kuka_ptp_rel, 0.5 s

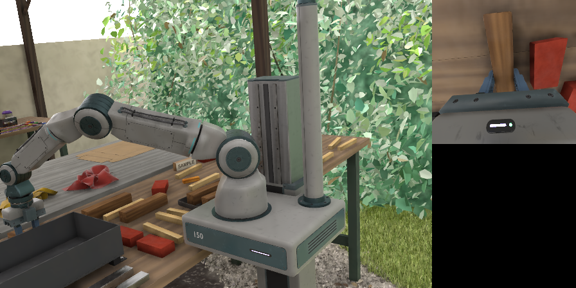R joints 49 64 -23 63 24 57 16, 387 -575 28, 0 0 -100, -100 -1 0, 39. Torso joints 549. Base. Camera 952 686 585, -74 -63 -24, -63 77 -9

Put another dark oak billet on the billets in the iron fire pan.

PTP_REL {A1 0.61, A2 -4.78, A3 -0.73, A4 1.89, A5 -1.11, A6 2.90, A7 -1.04}
GRIP(29.7)
